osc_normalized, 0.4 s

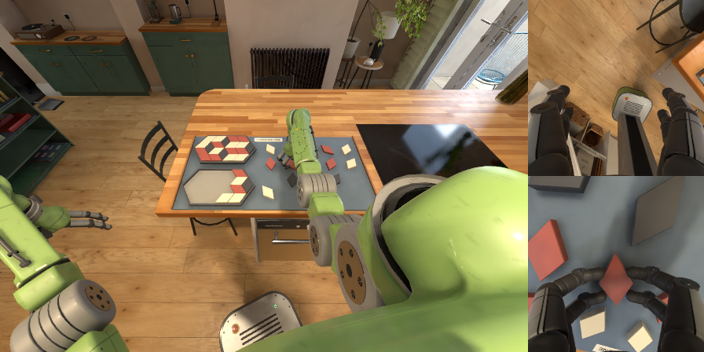R 597 -401 15, 0 0 -100, -4 100 0, 27, tips 18 -21 131, 18 21 131, -18 21 131, -18 -21 131. L 507 381 153, 0 0 -100, 29 -96 0, 126, tips 18 74 147, 18 -74 147, -18 -74 147, -18 74 147. Base. Head -25 53. Camera 102 -31 713, 55 -25 -80, -42 -91 0

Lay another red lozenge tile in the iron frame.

[0.002, -0.003, 0.072, 0.000, 0.000, 0.000, 0.81, 0.000, 0.023, -0.012, 0.000, -0.044, -0.022, 0.000, -0.043, -0.022, 0.000, 0.036, -0.022, 0.000, 0.000, 0.000, 0.000, 0.000, 0.000, -1.00, 0.000, 0.000, 0.000, 0.000, 0.000, 0.000, 0.000, 0.000, 0.000, 0.000, 0.000, 0.000, 0.000, 0.000, 0.000, 0.000, 0.000]
